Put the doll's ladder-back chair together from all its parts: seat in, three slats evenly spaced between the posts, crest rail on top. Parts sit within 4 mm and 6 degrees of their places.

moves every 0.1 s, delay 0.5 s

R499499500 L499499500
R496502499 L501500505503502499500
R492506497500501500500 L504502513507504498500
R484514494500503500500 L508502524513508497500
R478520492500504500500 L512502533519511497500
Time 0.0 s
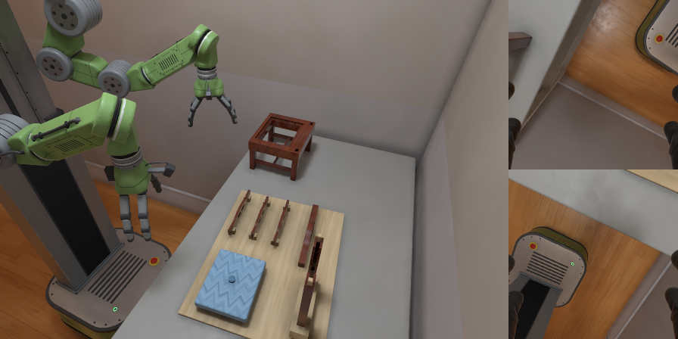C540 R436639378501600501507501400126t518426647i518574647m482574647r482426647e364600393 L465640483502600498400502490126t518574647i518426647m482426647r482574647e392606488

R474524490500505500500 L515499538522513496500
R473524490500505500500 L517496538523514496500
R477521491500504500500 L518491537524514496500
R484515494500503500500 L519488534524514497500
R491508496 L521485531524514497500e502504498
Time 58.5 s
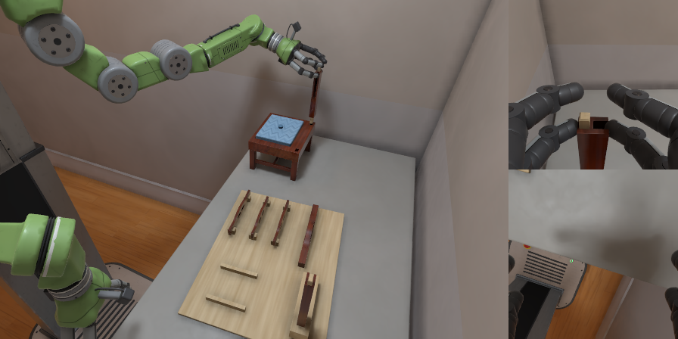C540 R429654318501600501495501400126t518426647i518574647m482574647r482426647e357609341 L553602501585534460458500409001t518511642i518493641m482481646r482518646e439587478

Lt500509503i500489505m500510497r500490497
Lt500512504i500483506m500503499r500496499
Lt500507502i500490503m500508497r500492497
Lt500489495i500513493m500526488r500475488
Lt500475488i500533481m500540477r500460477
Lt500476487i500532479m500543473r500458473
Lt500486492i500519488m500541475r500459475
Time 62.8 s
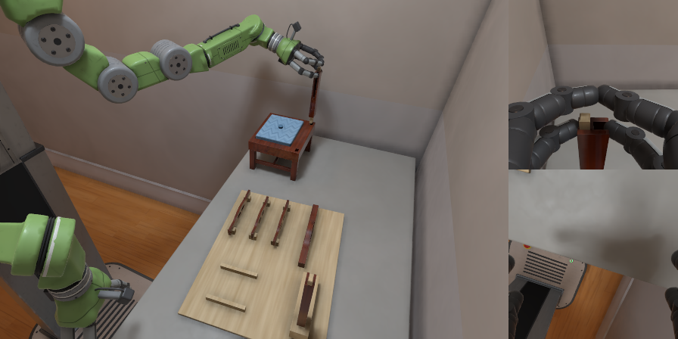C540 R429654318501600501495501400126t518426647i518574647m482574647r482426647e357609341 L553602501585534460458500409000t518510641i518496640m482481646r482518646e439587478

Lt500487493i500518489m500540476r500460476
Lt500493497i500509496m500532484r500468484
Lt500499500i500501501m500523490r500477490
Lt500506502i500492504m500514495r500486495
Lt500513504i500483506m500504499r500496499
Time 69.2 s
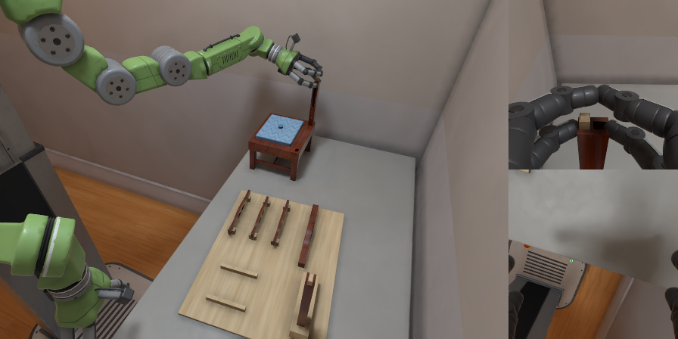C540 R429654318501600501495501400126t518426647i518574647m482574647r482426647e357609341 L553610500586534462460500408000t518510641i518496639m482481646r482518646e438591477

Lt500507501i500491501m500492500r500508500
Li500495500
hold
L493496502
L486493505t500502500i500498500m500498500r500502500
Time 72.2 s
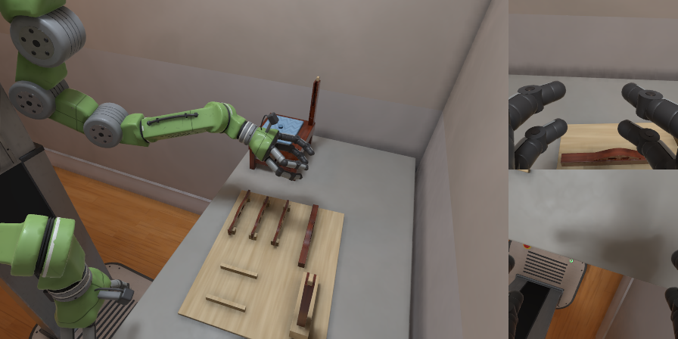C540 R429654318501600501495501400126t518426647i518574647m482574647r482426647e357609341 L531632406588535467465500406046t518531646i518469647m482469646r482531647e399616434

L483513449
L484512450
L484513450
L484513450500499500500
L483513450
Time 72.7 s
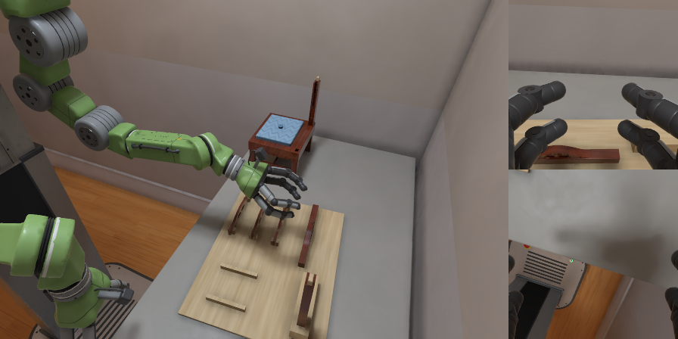C540 R429654318501600501495501400126t518426647i518574647m482574647r482426647e357609341 L523639379588534468466500406046t518531646i518469647m482469646r482531647e397616430

L484512452
L485511455
L487509464
L491506475500500500500
L495503487
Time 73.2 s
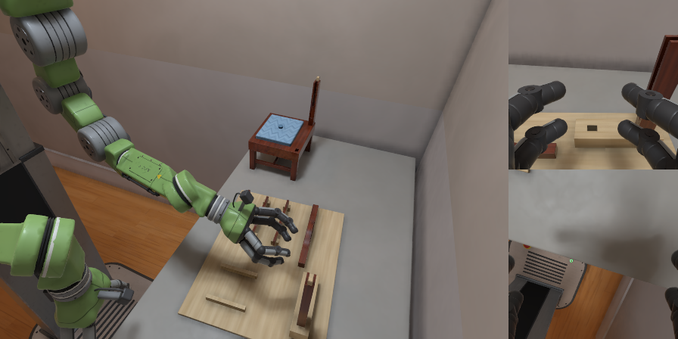C540 R429654318501600501495501400126t518426647i518574647m482574647r482426647e357609341 L516646353589534470468500405046t518531646i518469647m482469646r482531647e401621422

hold
hold
hold
L499499501
hold
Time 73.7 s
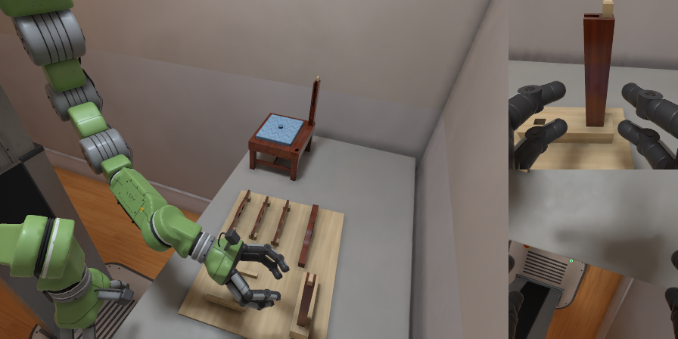C540 R429654318501600501495501400126t518426647i518574647m482574647r482426647e357609341 L511650336589534471468501405046t518531646i518469647m482469646r482531647e404622413

hold
L500500502
hold
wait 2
L504501499
L510503497499499500500t500498500i500503500m500502500r500497500
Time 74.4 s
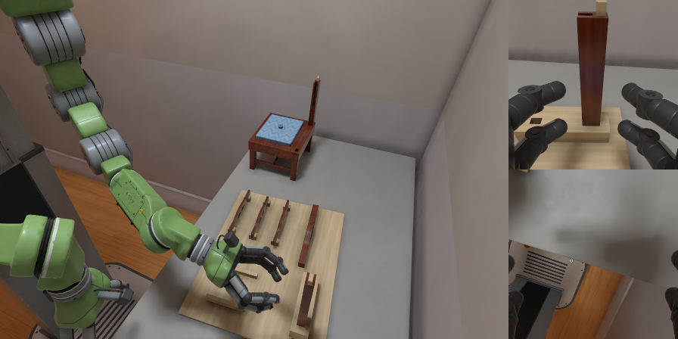C540 R429654318501600501495501400126t518426647i518574647m482574647r482426647e357609341 L511650336589534470468500405046t518531646i518469647m482469646r482531647e404622413

L516506495t500497499i500505499m500504499r500495499
L520508493t500488497i500518495m500518496r500482495
L521508492t500498500i500502500m500502500r500498500
L520506494t500493499i500510498m500510498r500490498
L516505496t500504502i500493503m500494503r500507503
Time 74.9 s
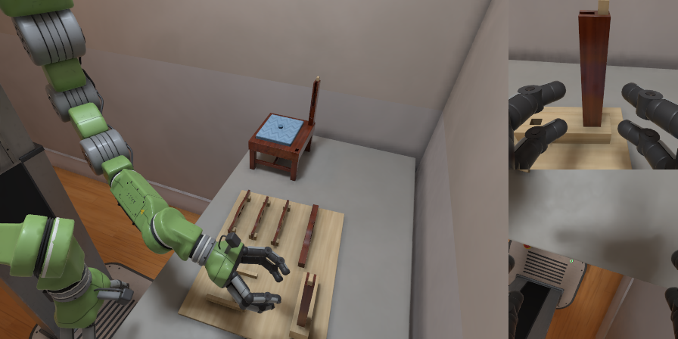C540 R429654318501600501495501400126t518426647i518574647m482574647r482426647e357609341 L513651336589534470469500405045t518531646i518469647m482469646r482530647e406622412

L511504497t500500502i500499502m500499502r500501502
L506502498t500503502i500497502m500501502r500499502
L503500499t500501500m500505500
Lm500506500r500495500
Lt500493498i500508497m500508497r500492497
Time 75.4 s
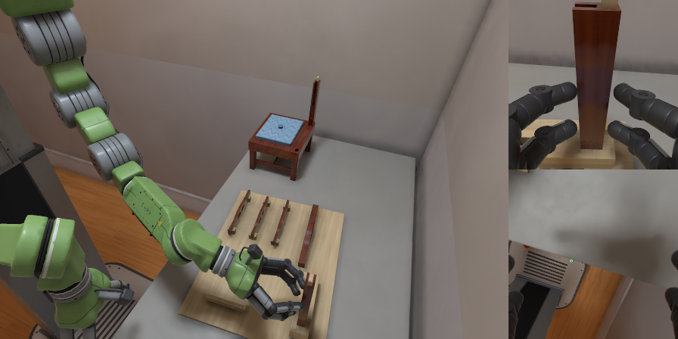C540 R429654318501600501495501400126t518426647i518574647m482574647r482426647e357609341 L523655332589534471469500405027t518523645i518480645m482480645r482520645e414620405

Lt500480494i500526490m500525489r500474489
Lt500470487i500539479m500539477r500460477
L499498501t500471485i500540476m500543473r500456472
L499491501
L499481501m500542474
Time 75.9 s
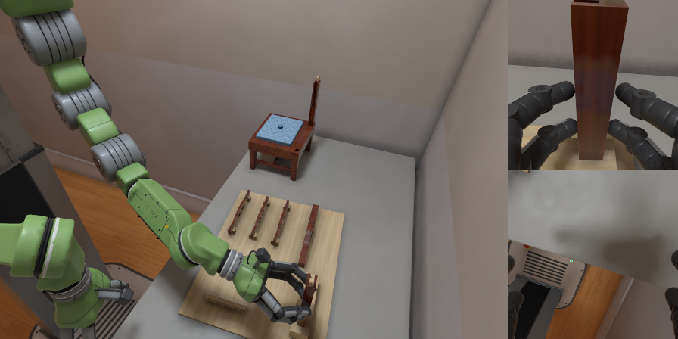C540 R429654318501600501495501400126t518426647i518574647m482574647r482426647e357609341 L525656331589534471469500405030t518524646i518478646m482480647r482520647e416620404

L499470503
L500466508
L501469522
L502477538500501500500
L503485549
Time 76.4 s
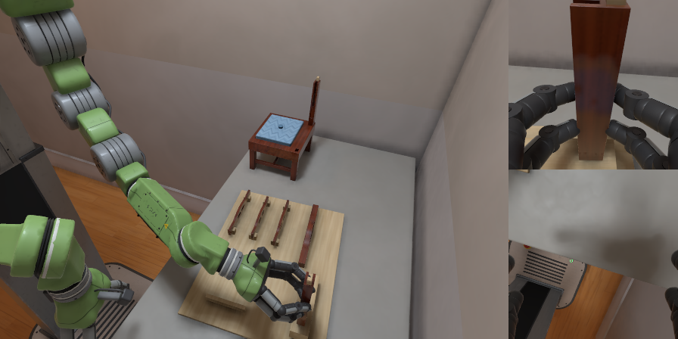C540 R429654318501600501495501400126t518426647i518574647m482574647r482426647e357609341 L525653331589534471469500405021t518519645i518482645m482481646r482518646e416619404

L505487554500501500500
L505489555
L504489555
L504490554500501499500
L504489554
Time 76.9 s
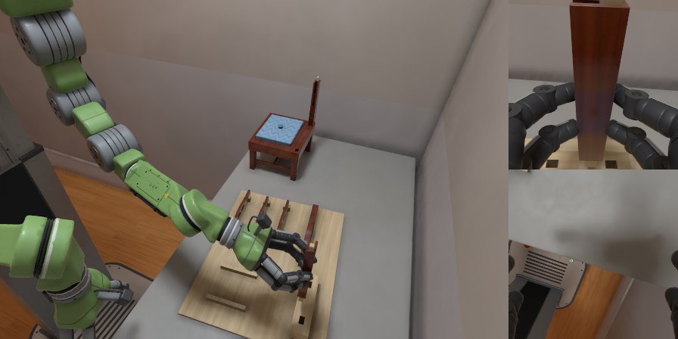C540 R429654318501600501495501400126t518426647i518574647m482574647r482426647e357609341 L526640345589534470468500405021t518519645i518482645m482481646r482518646e411617414

L504489555
L504489555500500500500
L504490554501501500500
L504489554
L504490555
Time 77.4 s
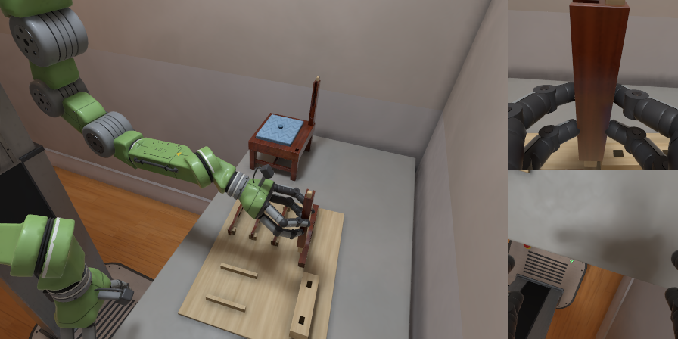C540 R429654318501600501495501400126t518426647i518574647m482574647r482426647e357609341 L528635373588534468466499406021t518519645i518482645m482481646r482518646e403616427

L504490554500501500500
L503491554
L503490554
L503490554500500500500
L504491554500501500500
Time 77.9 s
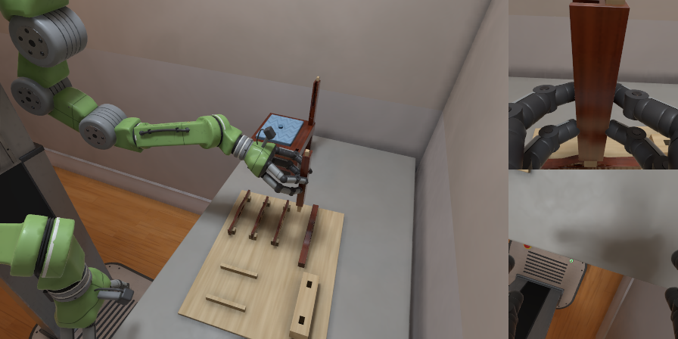C540 R429654318501600501495501400126t518426647i518574647m482574647r482426647e357609341 L530629401588534467465500406021t518519645i518482645m482481646r482518646e399615433

L504492554
L504492554
L503492551500500500500
L503493547500501500500
L502496540
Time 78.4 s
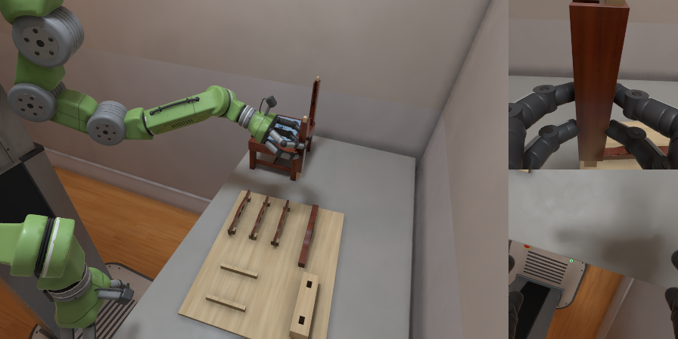C540 R429654318501600501495501400126t518426647i518574647m482574647r482426647e357609341 L532625430587534465463500407021t518519645i518482645m482481646r482518646e402615438

L501499532
L500504519
L499506507
L499505501
hold
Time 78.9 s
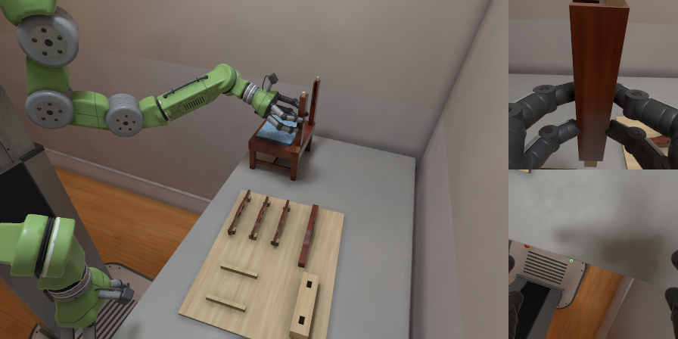C540 R429654318501600501495501400126t518426647i518574647m482574647r482426647e357609341 L534622455587534463461499408021t518519645i518482645m482481646r482518646e410613447

hold
L498499499
hold
L499501500
L499503500
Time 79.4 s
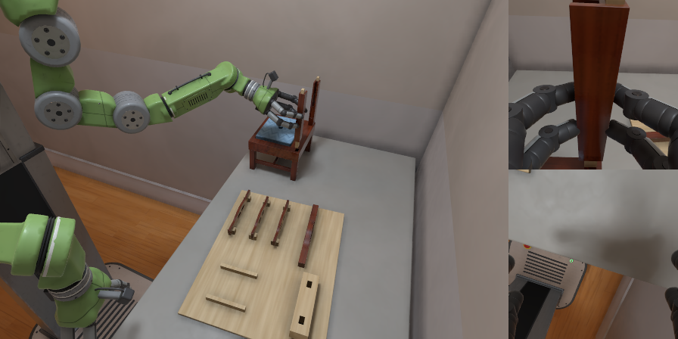C540 R429654318501600501495501400126t518426647i518574647m482574647r482426647e357609341 L534624460587534464462499408021t518519645i518482645m482481646r482518646e412614449

L499505500499500500500
L498505500
L498505500
L498505499
L499505499
L499505499
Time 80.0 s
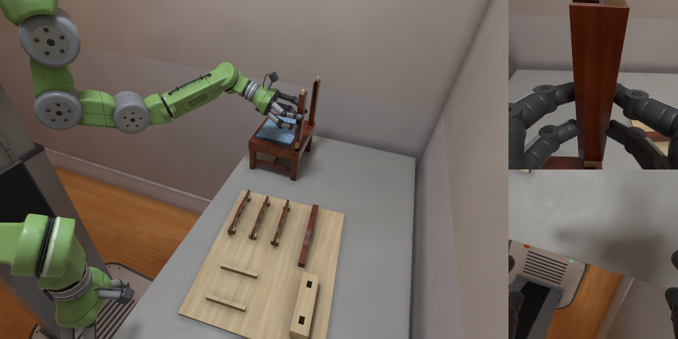C540 R429654318501600501495501400126t518426647i518574647m482574647r482426647e357609341 L534626460587534464462499408021t518519645i518482645m482481646r482518646e411614448

L498505500
L498505500
L498505500
L499505500
L499505500
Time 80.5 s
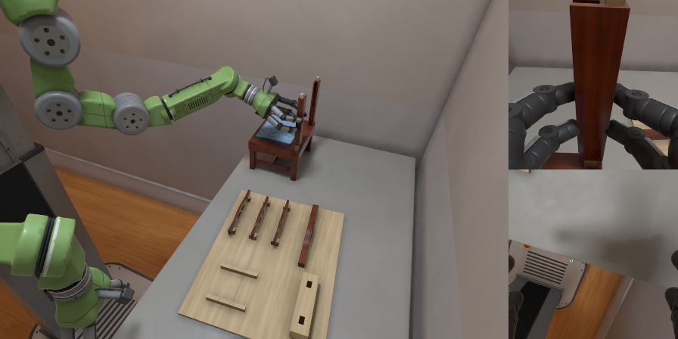C540 R429654318501600501495501400126t518426647i518574647m482574647r482426647e357609341 L534629460587534463462499408021t518519645i518482645m482481646r482518646e411615448

L498505499
L498504499
L498504499
L499505500
hold
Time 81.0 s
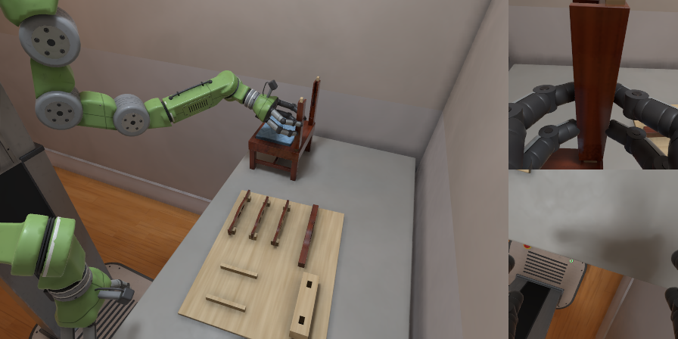C540 R429654318501600501495501400126t518426647i518574647m482574647r482426647e357609341 L534632460587534463462499408021t518519645i518482645m482481646r482518646e411616448

hold
Li500540475m500542475r500458474
hold
Lt500478490i500534482m500535482r500464481
Lt500491497i500514495m500515495r500485495
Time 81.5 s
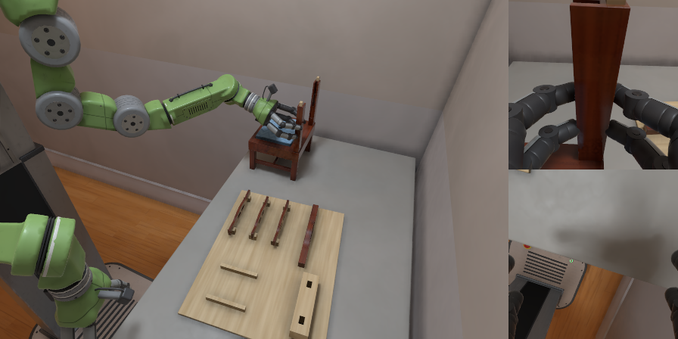C540 R429654318501600501495501400126t518426647i518574647m482574647r482426647e357609341 L534635460587534463462499408021t518519645i518482645m482481646r482518646e411617448

Lt500501500i500500501m500500501r500500501
Lt500501500i500499500m500499500r500501500
Lt500501500i500499500m500499500r500501500
L499500499t500501499i500499499m500499499r500501499
Lt500505500i500495500m500495500r500505500e501491501
Lt500507500i500493500m500493499r500508499e500492500
Lt500505501i500494501m500494500r500506500
Lt500502501m500497500
L497499500
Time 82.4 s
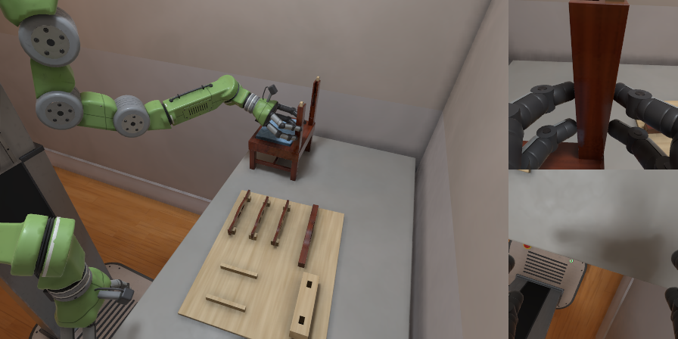C540 R429654318501600501495501400126t518426647i518574647m482574647r482426647e357609341 L534635460587534464462498408027t518522645i518479646m482478647r482521647e411617448

L492496503
L484494506500501500500t500499500i500502500m500502500r500498500
L474492505502503500500t500496500i500505500m500504500r500496500
L466492502505506501500m500504500r500496500
L469498493508510503500t500496500i500505500m500504500r500496500
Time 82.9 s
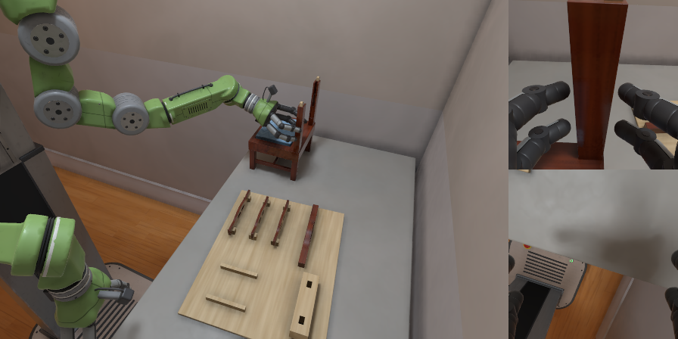C540 R429654318501600501495501400126t518426647i518574647m482574647r482426647e357608341 L534635460587534464462499408039t518528646i518472646m482472646r482528646e411615448

L478505484510514504500t500496500i500505500m500504500r500496500
L485510477511516505500t500496500m500504500r500496500
L487511475511516505500t500501500i500501500m500501500r500499500
L487511476511515505500t500495499i500509498m500508498r500491498
L486511476511515505500t500499500i500501500m500501500r500499500
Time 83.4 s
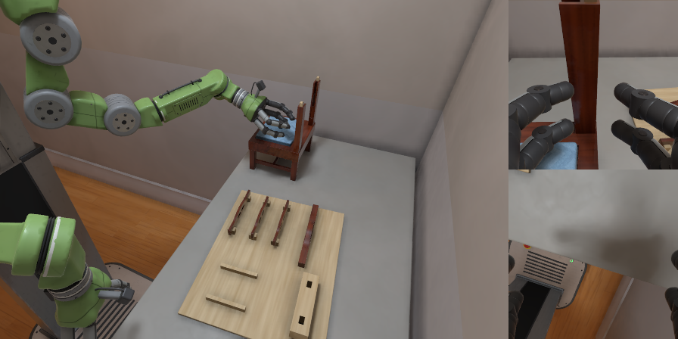C540 R429654318501600501495501400126t518426647i518574647m482574647r482426647e357608341 L522633461583538459455503411030t518524646i518477646m482476646r482524646e404615446

L485509476511516505500t500497500i500505499m500504499r500496499
L485510476511516505500t500491497i500512495m500513496r500488496
L486511476511515505500t500500501i500497501m500499501r500502501
L487511475511515505500
L487510475511515505500t500505502
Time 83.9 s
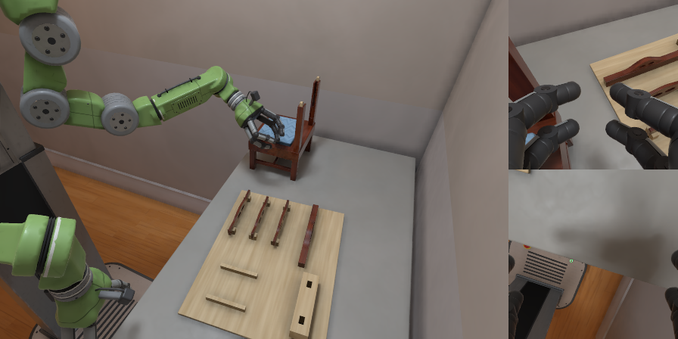C540 R429654318501600501495501400126t518426647i518574647m482574647r482426647e357608341 L514639448567554448432515428018t518519646i518484646m482482645r482517645e404613445

L486510476511515505500r500503501
L486511476511515505500
L486511476511515505500
L487510476511515505500
L486511475511515505500
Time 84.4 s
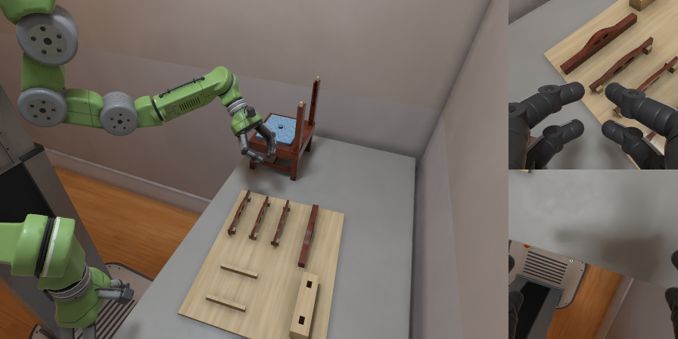C540 R429654318501600501495501400126t518426647i518574647m482574647r482426647e357608341 L507646435547569445414520452020t518518647i518482646m482482646r482518646e406612443

L486511475511515505500
L486511475511515505500
L487511475511515505500
L486511475511515505500
L486511475511515505500
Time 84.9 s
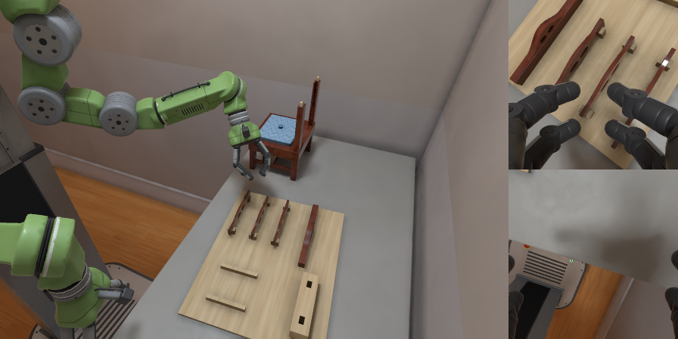C540 R429654318501600501495501400126t518426647i518574647m482574647r482426647e357608341 L500652423525583451404518481022t518519647i518481647m482481646r482519647e409610440

L486511475511515505500
L487511476511515504500
L488510477510513504500
L490508482508510503500
L492505488505507502500
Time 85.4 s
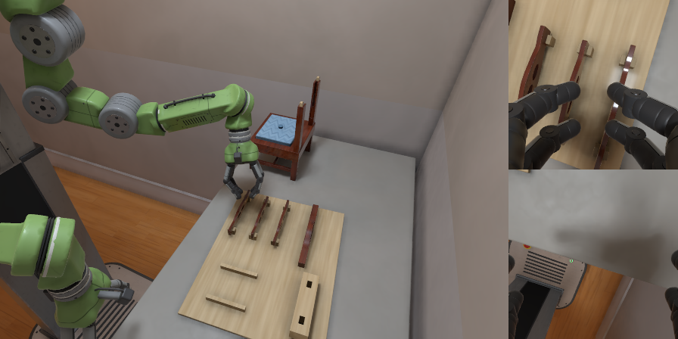C540 R429654318501600501495501400126t518426647i518574647m482574647r482426647e357608341 L493659410506593465401510511022t518519647i518481647m482481646r482519647e413609435

L496501495502504501500
L498500499
hold
hold
B502503501
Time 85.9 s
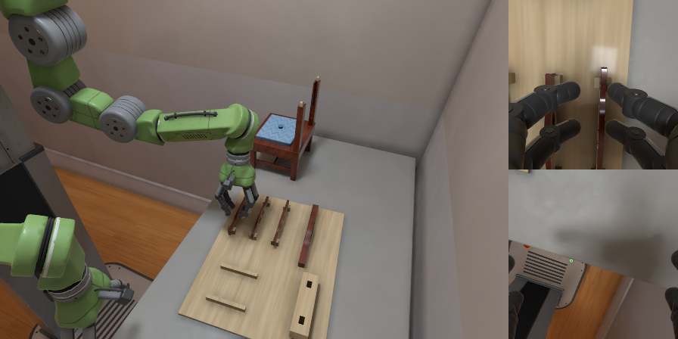C540 R429654318501600501495501400126t518426647i518574647m482574647r482426647e357608341 L488664400494598480405501532022t518519647i518481647m482481646r482519647e416608429

B510511502
B520523505
B528532506
B529533507
L504503503 B523525505
B511513503
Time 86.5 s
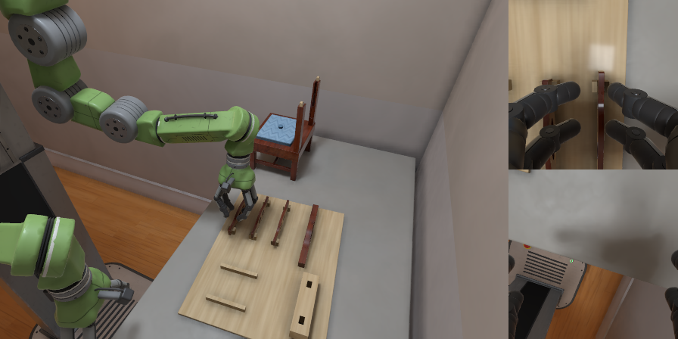C540 R430654318501600501496501400126t518426647i518574647m482574647r482426647e359608342 L488664400493598480406500533022t518519647i518481647m482481646r482519647e418608430

hold
hold
hold
hold
hold
